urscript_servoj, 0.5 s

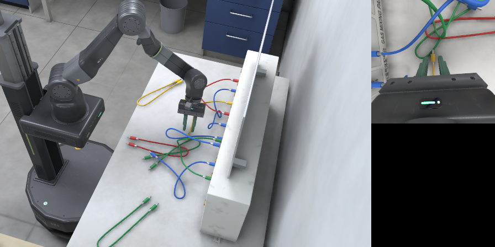R joints -20 49 83 -26 56 122, 598 47 861, 3 -38 -93, -100 -8 0, 26. Torso joints 430. Base. Camera 805 -1040 2190, -13 64 -76, 96 27 6
servoj([-0.3495, 0.8594, 1.4570, -0.4538, 0.9823, 2.1275])
rq_move(196)
set_torso([0.430])
set_base([0.000, 0.000, 0.0000])

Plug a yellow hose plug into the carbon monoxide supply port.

servoj([-0.3491, 0.9301, 1.4436, -0.4564, 0.9517, 2.2005])
set_base([0.000, 0.000, 0.0001])
